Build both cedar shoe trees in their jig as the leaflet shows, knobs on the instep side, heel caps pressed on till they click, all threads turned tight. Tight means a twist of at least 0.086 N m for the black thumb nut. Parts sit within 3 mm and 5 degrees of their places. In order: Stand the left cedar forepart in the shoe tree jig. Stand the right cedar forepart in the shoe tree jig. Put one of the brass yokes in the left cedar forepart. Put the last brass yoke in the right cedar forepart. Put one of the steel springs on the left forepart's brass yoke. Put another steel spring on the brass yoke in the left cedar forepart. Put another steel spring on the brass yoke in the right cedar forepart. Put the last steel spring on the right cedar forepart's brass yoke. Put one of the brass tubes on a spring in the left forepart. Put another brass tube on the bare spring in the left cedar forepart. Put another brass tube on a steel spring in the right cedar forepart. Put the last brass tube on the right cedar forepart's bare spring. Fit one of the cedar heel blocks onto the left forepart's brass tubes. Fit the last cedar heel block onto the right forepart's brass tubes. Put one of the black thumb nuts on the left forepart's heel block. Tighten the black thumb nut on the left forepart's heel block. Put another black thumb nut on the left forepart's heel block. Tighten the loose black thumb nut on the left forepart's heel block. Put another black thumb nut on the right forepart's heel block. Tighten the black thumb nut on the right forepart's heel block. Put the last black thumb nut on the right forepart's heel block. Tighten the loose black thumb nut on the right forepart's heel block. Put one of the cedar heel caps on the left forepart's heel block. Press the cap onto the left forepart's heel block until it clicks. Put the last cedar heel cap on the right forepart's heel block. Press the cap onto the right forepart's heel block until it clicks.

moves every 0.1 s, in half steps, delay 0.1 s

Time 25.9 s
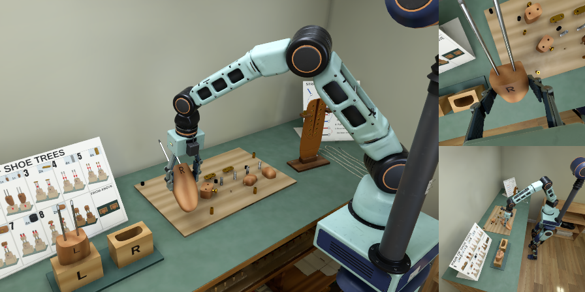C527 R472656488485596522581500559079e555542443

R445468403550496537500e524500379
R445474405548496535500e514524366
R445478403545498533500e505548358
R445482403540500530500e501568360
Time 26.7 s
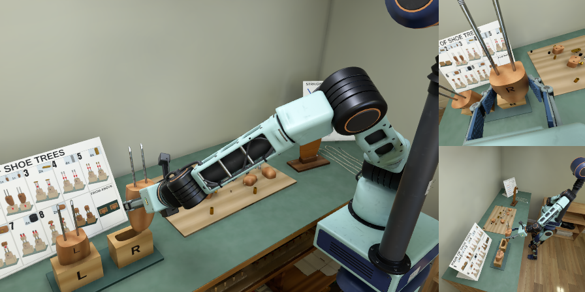C527 R450648447450557565579500561079e557558398

R490504483
hold
R500500500500498500500
hold
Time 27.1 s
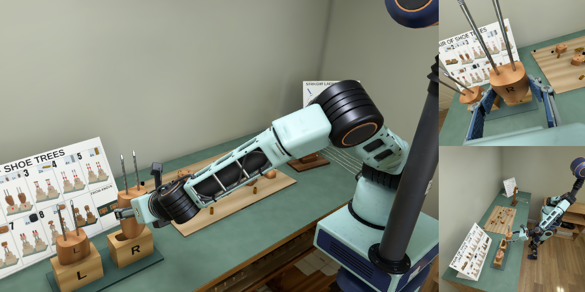C527 R448648443449556565579500561079e557560397

hold
R500498500
hold
hold
R494500508502500501500
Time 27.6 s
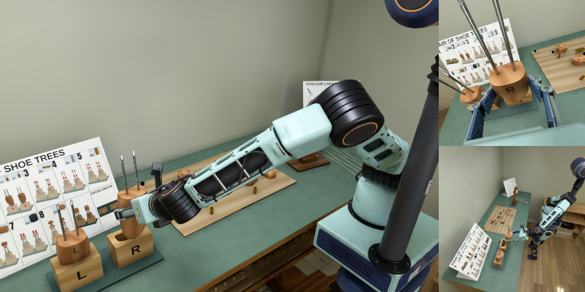C527 R448648443449556565579500562079e557560397

R487502515505500504500
R478508526510500507500
R474516533513500509500
R475530531511500508500
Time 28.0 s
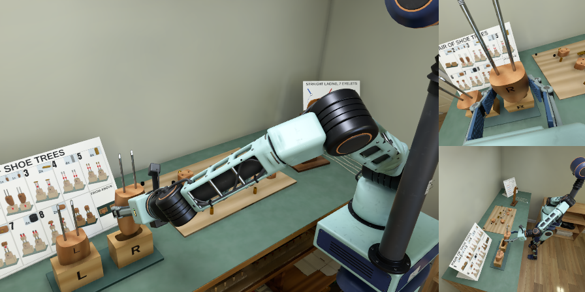C527 R445650448447551568579499562079e555563395

R481542523508500506500
R489550515
R495556506
R496558505
